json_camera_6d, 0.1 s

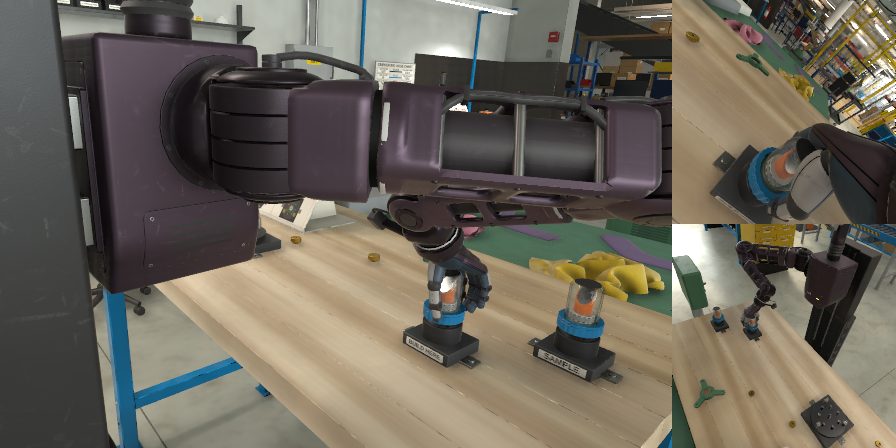R 162 120 699, -4 96 29, 78 -15 61, 50, tips 4 9 103, 18 72 106, 3 70 105, -10 66 102, -23 68 91. Base. Camera 380, 4 -96 -29
{"arm": {"position": [0.162, 0.120, 0.699], "rotation": [-0.624, -0.251, 0.740, 0.781, -0.155, 0.605], "gripper": 0.050, "thumb": [0.004, 0.009, 0.103], "index": [0.018, 0.072, 0.106], "middle": [0.003, 0.070, 0.105], "ring": [-0.010, 0.066, 0.102], "little": [-0.023, 0.068, 0.091]}, "base": [0.000, 0.000, 0.000]}

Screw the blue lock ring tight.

{"arm": {"position": [0.160, 0.118, 0.702], "rotation": [-0.589, -0.259, 0.765, 0.807, -0.139, 0.574], "gripper": 0.037, "thumb": [0.025, 0.037, 0.097], "index": [0.015, 0.055, 0.103], "middle": [0.003, 0.064, 0.104], "ring": [-0.010, 0.063, 0.102], "little": [-0.023, 0.068, 0.091]}, "base": [0.000, 0.000, 0.001]}
